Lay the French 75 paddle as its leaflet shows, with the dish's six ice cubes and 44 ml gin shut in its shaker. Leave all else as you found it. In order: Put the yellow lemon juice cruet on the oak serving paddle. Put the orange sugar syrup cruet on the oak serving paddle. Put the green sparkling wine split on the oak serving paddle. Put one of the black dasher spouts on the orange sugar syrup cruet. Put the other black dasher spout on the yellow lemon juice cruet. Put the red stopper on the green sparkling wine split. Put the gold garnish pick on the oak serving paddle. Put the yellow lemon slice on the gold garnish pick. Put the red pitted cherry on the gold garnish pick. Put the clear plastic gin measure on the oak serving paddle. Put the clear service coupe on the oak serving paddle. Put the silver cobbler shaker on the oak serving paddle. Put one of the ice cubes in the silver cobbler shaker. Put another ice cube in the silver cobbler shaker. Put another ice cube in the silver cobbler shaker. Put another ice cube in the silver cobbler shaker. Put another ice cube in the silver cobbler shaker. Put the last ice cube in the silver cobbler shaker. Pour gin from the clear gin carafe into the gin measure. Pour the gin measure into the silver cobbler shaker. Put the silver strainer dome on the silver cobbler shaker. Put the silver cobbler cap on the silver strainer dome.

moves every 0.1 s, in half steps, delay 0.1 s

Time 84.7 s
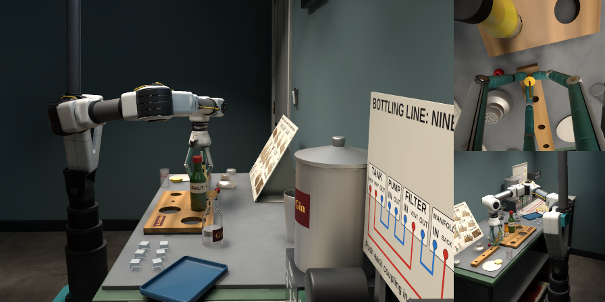C512 R474611639500600500427500569010t500488699i510505699m490506699e447528556

Ri483491493
Rm516490493
Ri484491493m517490493
Rt500510496
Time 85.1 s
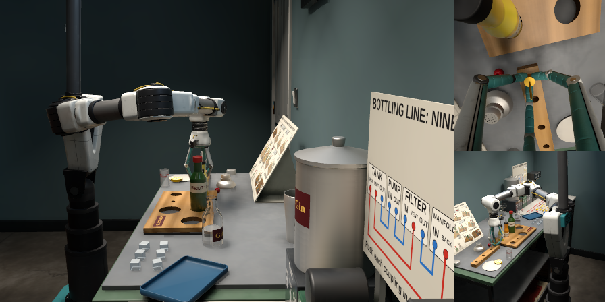C512 R474611639500600500427500569007t500490697i508505698m491505698e447528556

hold
hold
R498466502
R498434502
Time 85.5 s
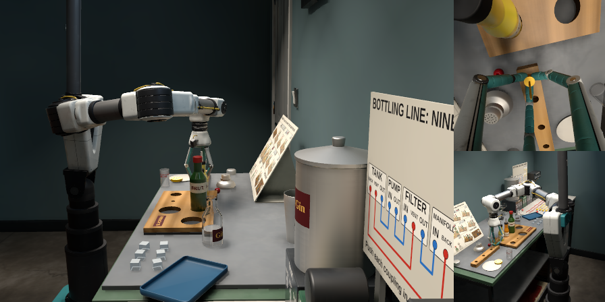C512 R474611639500600500427500569007t500490697i508505698m491505698e447527556

R498402502
R496390502
R498384504
R498384502500500500500e484446500
